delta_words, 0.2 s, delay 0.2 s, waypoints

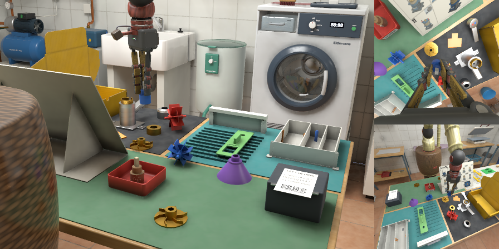R -124 316 1191, 2 100 1, -59 0 81, 22. Base. Camera 491, 1 34 94, 100 -2 0

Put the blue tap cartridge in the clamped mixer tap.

R left 49 up 3 away 91 tipaway 1 cw 34 tipleft 1 close 22 B500500500
